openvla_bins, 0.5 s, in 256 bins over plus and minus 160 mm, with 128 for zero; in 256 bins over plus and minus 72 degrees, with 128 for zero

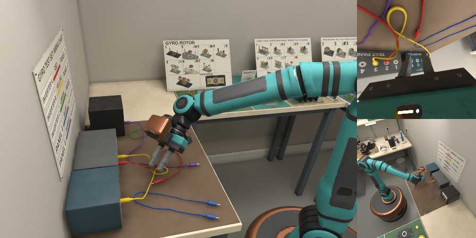R -74 156 884, -48 86 -17, 79 35 -51, 26. Base. Camera 663, 4 -86 -51

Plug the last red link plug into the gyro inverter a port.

129 133 132 128 127 127 60 128 128 128
